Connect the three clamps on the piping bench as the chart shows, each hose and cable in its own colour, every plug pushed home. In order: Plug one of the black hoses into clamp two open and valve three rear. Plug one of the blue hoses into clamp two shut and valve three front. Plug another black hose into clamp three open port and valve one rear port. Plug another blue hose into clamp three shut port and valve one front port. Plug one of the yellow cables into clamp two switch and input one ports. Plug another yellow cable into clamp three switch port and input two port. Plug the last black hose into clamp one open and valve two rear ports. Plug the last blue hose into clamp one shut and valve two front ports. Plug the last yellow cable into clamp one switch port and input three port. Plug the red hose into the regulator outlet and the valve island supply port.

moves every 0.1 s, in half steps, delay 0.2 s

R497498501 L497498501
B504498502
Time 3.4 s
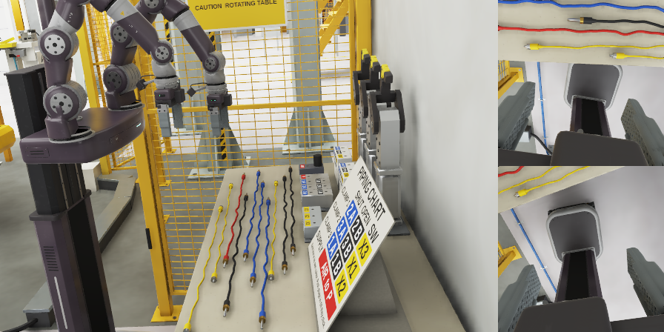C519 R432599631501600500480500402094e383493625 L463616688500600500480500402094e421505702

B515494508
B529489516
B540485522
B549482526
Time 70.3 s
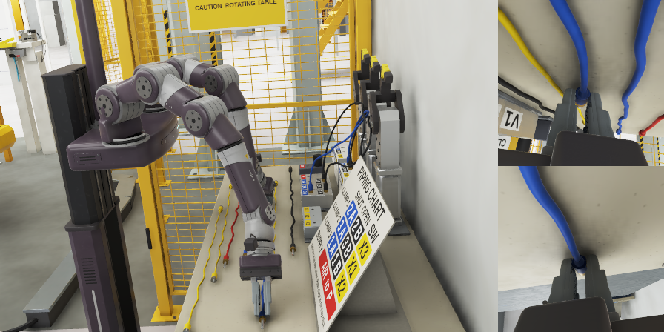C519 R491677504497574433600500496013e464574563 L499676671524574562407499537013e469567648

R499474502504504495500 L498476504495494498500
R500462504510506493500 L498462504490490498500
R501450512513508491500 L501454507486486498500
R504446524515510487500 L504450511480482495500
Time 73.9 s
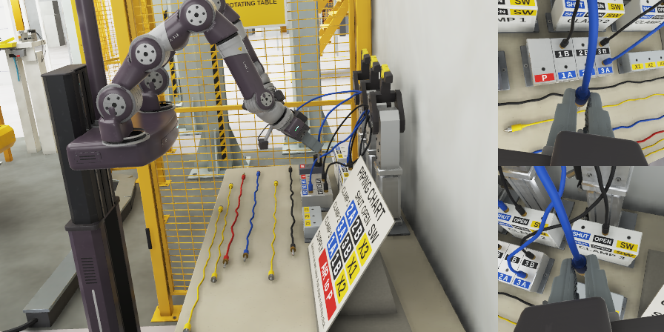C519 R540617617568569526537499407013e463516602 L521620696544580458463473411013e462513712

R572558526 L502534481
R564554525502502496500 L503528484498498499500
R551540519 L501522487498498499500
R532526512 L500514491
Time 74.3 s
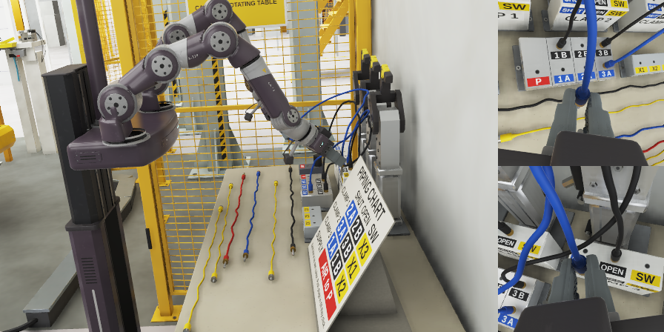C519 R557631623569568527536500407013e475534606 L523628691545579458464473411013e468519711

R515512505 L498506495
R504504502
hold
hold
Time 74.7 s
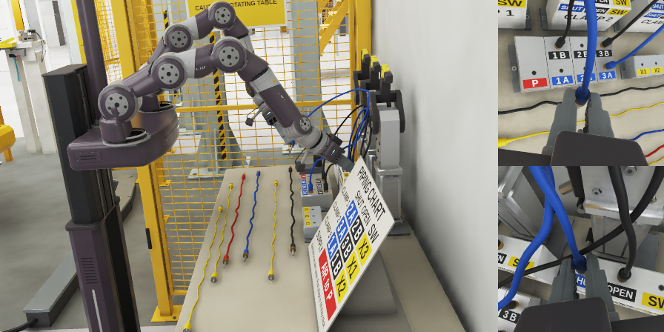C519 R563636626569567526536500407013e479544608 L523632690545579458465472411013e470522710

hold
hold
hold
R496498498 L497496497
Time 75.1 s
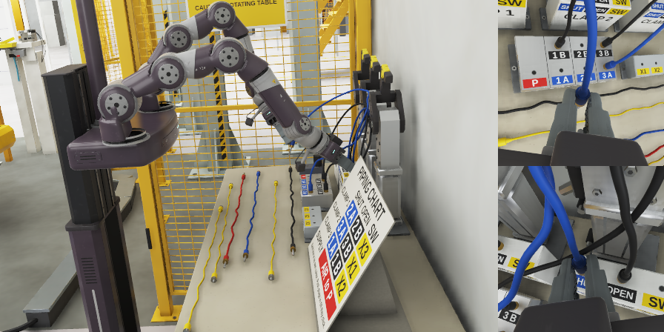C519 R563636626570567526536500407013e479544608 L523632690545579458465472411013e470522710

R497498497
L497498497
hold
hold
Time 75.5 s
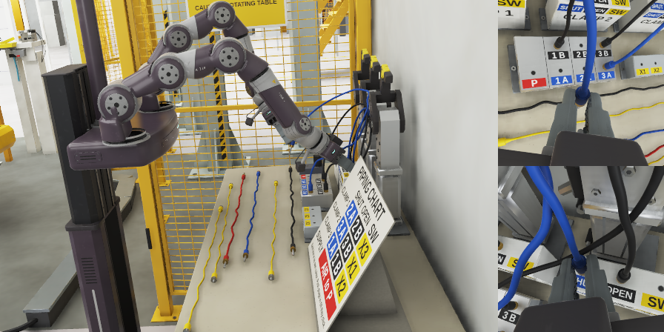C519 R564636626570567526536500407013e479544607 L523631690545579458465472411013e470522710

R505504502502500495500
R514508504506500492500
R510508502
R502506501
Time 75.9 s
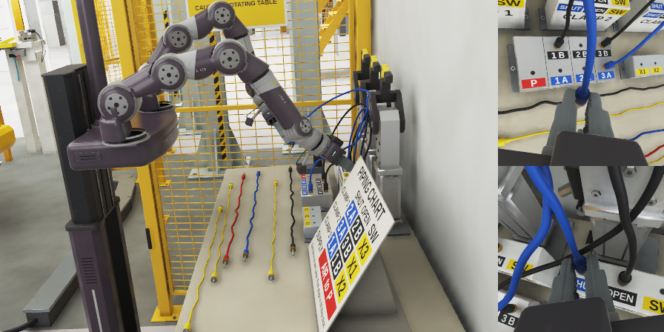C519 R565637626571565527536500407013e479545607 L523631689545579458465472411013e470522709

R497510501
R496514500 L496498500
R496518498
R496522500
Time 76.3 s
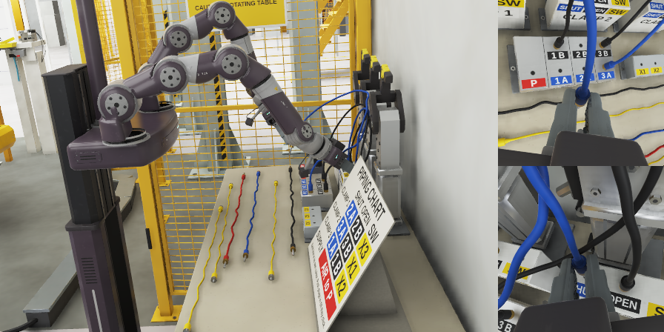C519 R566640626572564528536501407013e480549607 L523631689545579458465472411013e470522709

R497522501
R496524500
R496524500
R496526500
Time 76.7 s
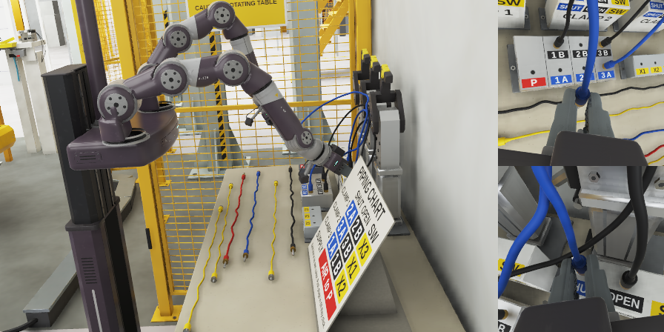C519 R566644626572563528536501407013e481553607 L523631689545579458465472411013e470522710

R496528500
R496524500
R496518500
R496514500
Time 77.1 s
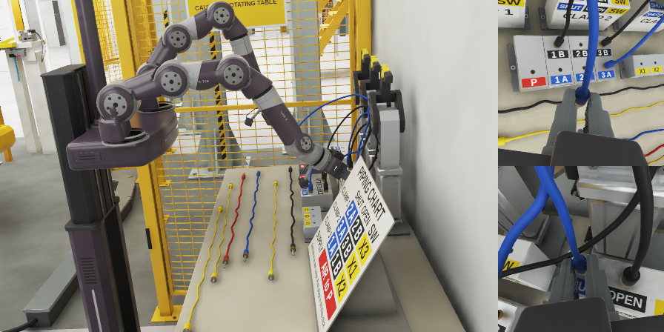C519 R566647626573562528536501407013e482556607 L523631690545579458465472411013e470522710

R496508500
R497502501
hold
hold
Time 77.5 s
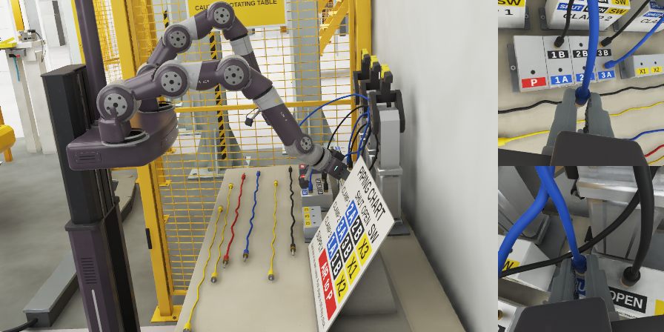C519 R566647626573563528536501407013e482556607 L523632690545579458465472411013e470522710

hold
hold
R496502500500500500514
R496500500500500500512
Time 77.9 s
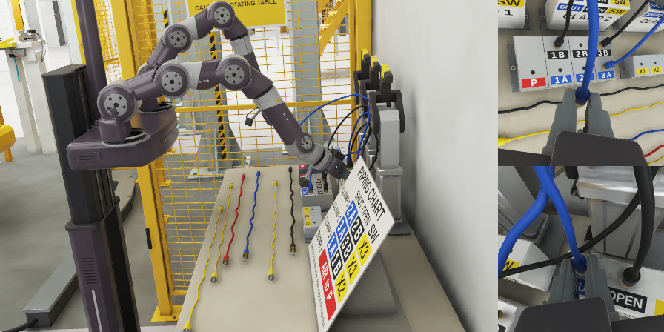C519 R566647626572563528536501407013e482556607 L523631689545579458465472411013e470522710

L498498499
hold
hold
R495496498
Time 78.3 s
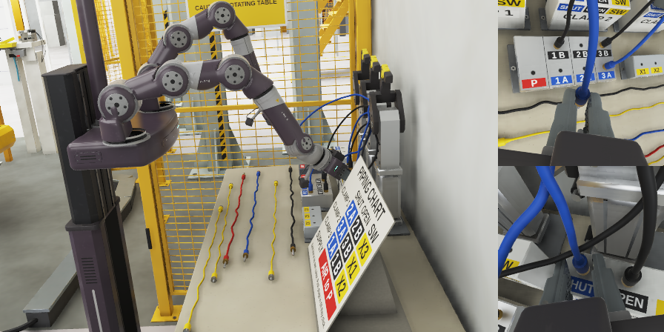C519 R566647626572563528536501407025e481556607 L523631690545579458465472411013e470522710

R491494496
R483490494499500502500 L498504499503500499500
R474486490498500504500 L498510499507500499500
R455476484495500511500 L499518497514498498500
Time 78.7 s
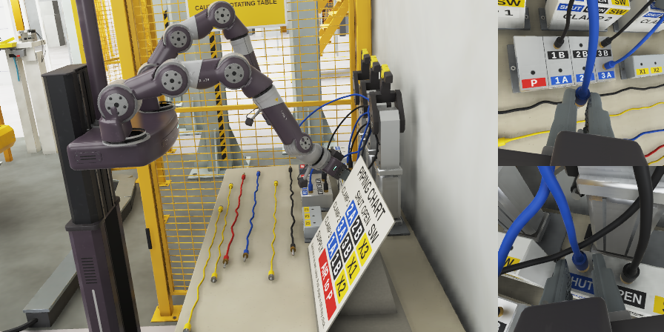C519 R565647626572563528536501407025e481555607 L523631690545579458465472411013e470522710

R436462477494500517500 L501526494520498496500
R421452471492500523500 L506536492520500489500
R415448470490500526500 L513540491518500484500
R413448469490500526500 L520542489513498477500
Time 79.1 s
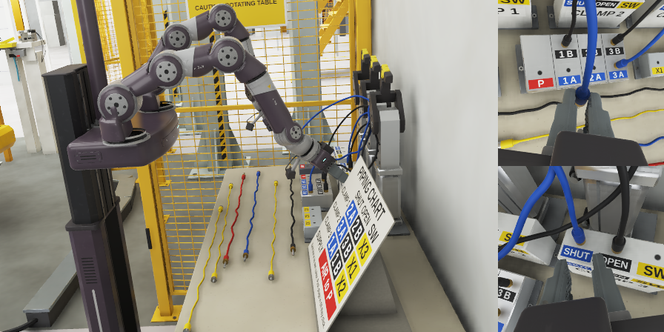C519 R553640622566571525535501406025e478544606 L524637689547582467465483408013e471524706

R413448469490500526500 L527542488506498472500
R417450471490500526500 L526536490502498472500
R421456475492500523500 L521526492500498476500
R420462479494500519500 L514518493499500482500
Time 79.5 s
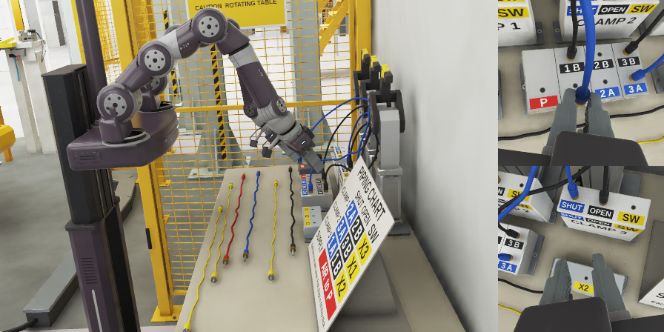C519 R535629615551584520535501406025e469524603 L529647686561575473464496407013e474535702

R413464484495500515500 L509512495501500489500
R425474492498500510500 L503504497501500494500
R444488498 L499500497500500496500
R467496500
